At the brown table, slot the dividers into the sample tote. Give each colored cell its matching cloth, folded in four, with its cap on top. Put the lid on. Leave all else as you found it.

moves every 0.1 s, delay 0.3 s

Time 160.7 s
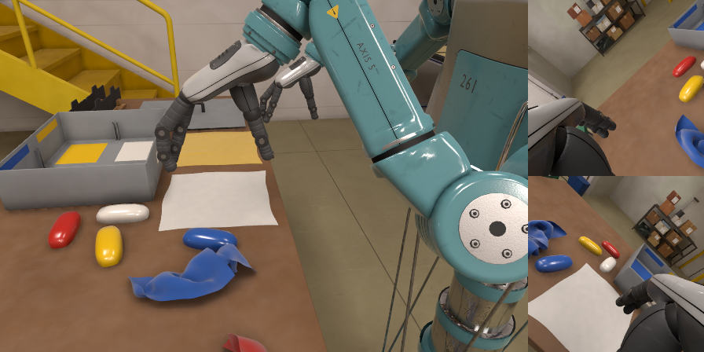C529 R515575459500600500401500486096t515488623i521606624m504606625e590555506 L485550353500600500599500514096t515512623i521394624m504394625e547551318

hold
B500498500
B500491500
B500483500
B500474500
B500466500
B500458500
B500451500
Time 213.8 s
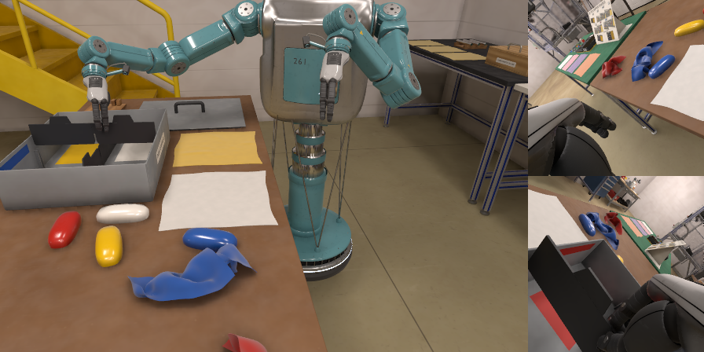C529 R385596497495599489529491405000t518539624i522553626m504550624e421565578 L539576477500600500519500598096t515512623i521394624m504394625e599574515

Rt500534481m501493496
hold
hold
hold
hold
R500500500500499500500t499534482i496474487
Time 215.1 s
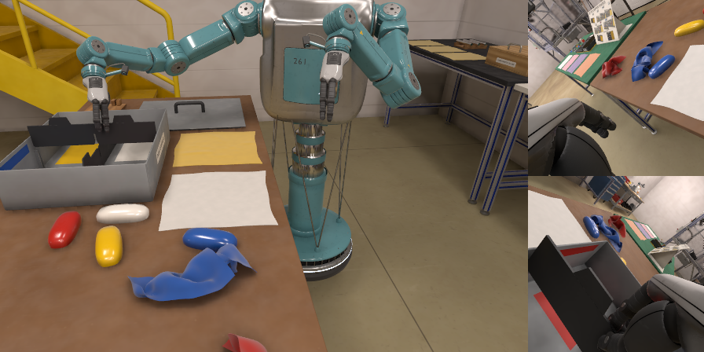C529 R385596497495599489532491406000t517540624i522553626m503550625e421564578 L539576478500600500519500598096t515512623i521394624m504394625e599574515

R499501501500498501500
R500500500
R500500500500499500500
hold
hold
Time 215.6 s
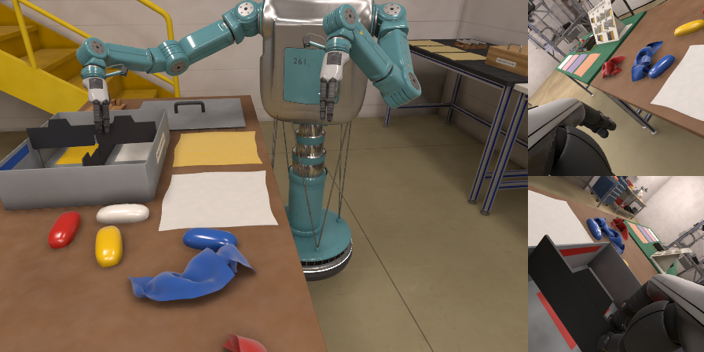C529 R385597498495599488535491407000t517540624i522553626m503551625e421564577 L539576478500600500519500598096t515512623i521394624m504394625e599574515

Rt500533482i496477488m502488493
R500500500
hold
Rt500528487i497482492m502489495
R500499500499501500500t499524489i497485493m501490495
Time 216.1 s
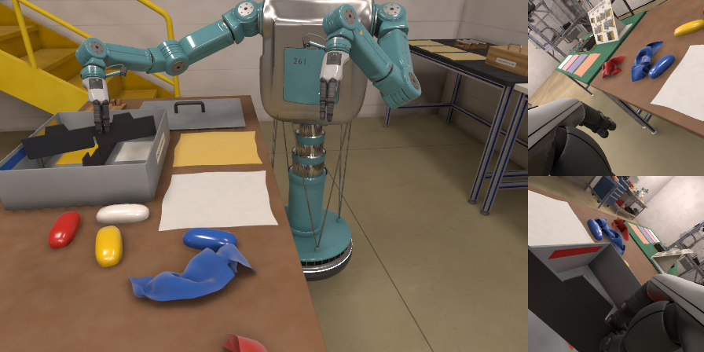C529 R385597498496599488535491407000t514540624i522551626m503554626e421564577 L539576477500600500519500598096t515512623i521394624m504394625e599574515

R500499500499502500500t499521491i498486494
R500498500499502500500t498519492i498487494m500490495
R501498500499502501500t498519493i497490496m501491496
R501498500498503501500t499518493
R500498500498504501500m501492496
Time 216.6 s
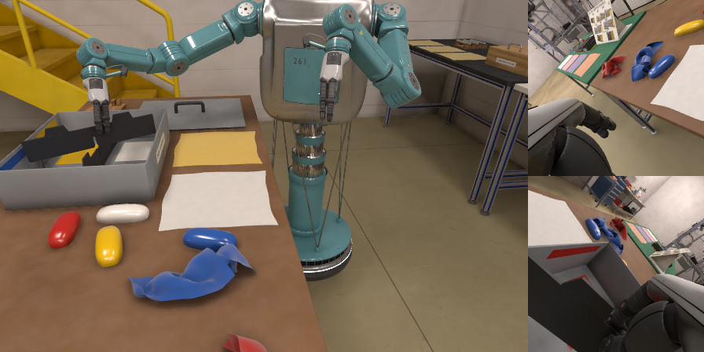C529 R385597498495599487534490406000t514539624i523551626m503554626e421565578 L539576477500600500519500598096t515512623i521394624m504394625e599574515

R500498500498504500500t500517493i499488495
R501498500498503500500t500516494
R501499500498503500500i499489496
R500499500498504501500i499491496
R500499500499504501500
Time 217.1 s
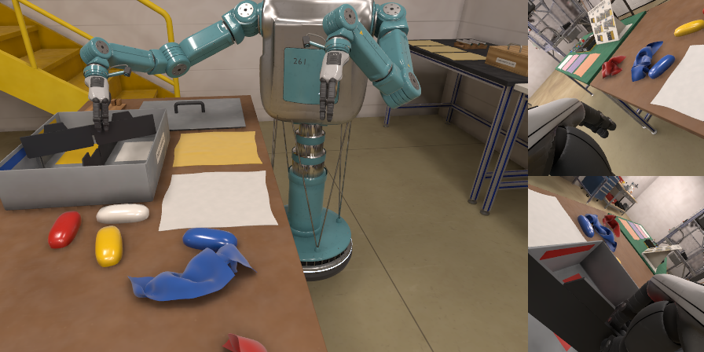C529 R385596497494599485528487405000t513539624i521551626m503554626e421567581 L539576477500600500519500598096t515512623i521394624m504394625e599574515

R500499500499504500500
R500500500499504500500t501516494
R500501500500504500500
R501501501500504500500
R501500501500504500500
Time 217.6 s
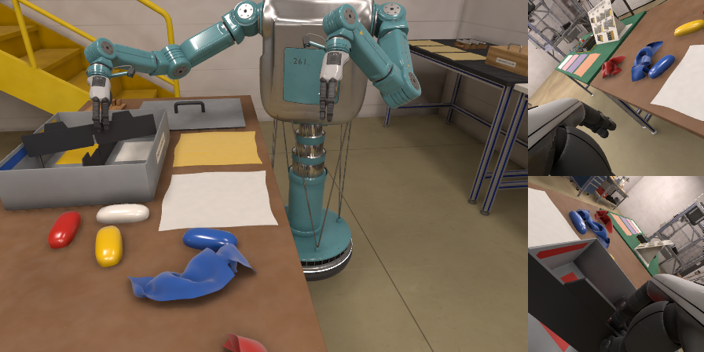C529 R385596497492598483522485404000t513539624i522551626m503554626e421569584 L539576477500600500519500598096t515512623i521394624m504394625e599574515

R500500500499504500500
R500500500499504500500
R500501500500504500500
R500501501500504500500
R500500500500504500500
